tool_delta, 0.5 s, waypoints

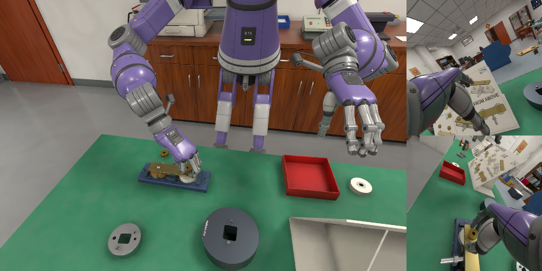R -72 474 418, -2 100 2, 77 3 -63, 35, tips 15 22 125, 24 72 125, 6 72 125, -10 40 62. L 258 306 332, -8 90 -42, -2 42 91, 96, tips 15 12 123, 21 -106 124, 4 -106 125, -13 -107 122. Base. Camera 534, -3 65 76, 100 5 0

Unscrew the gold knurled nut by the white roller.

R501502499498501609499t500499500i500501500m500499500r500501503 L500500500500500500500t500500500r500500500
